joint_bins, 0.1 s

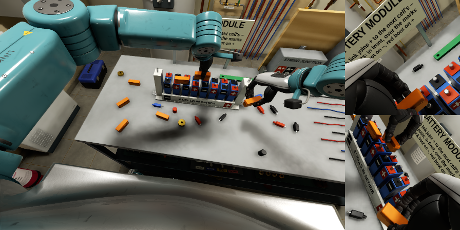R joints 91 69 -94 127 63 -54 38, 441 -233 164, 0 0 -100, 89 46 0, 14, tips 16 30 124, 23 60 125, 7 59 125. L joints 96 5 -97 84 56 -75 85, 537 -54 174, -3 -6 -100, -100 2 3, 15, tips 16 -31 124, 24 -61 126, 7 -61 125. Torso joints 359. Base. Camera 118 8 539, 51 7 -86, 14 -99 0

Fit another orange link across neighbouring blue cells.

128 128 128 128 128 128 128 1 128 128 128 128 128 128 128 128 128 128 128 128 128 127 128 129 0 128 128 128 128 128 128 128 128 128 128 128 128 128
